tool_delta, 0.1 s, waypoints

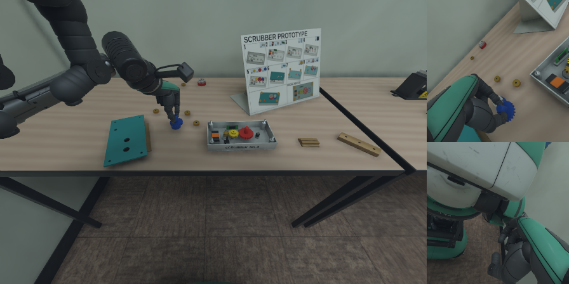R -106 56 74, 0 100 -1, -41 -1 -91, 10, tips 18 29 106, 17 65 108, 6 43 74, -10 40 66, -22 39 60. L -124 273 381, 0 100 -1, -16 -1 -99, 6, tips 15 -30 124, 16 -56 126, 7 -45 63, -10 -43 56, -22 -42 51. Base. Head 0 26. Camera 370, 0 72 69, 100 0 0

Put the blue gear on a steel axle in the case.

R499500499500500500499t500500500i500500500m500500499r500500500l500500500 L599484500500500503494t501490497i502510497m500500501r500500500l501501501 B500500500 E503502
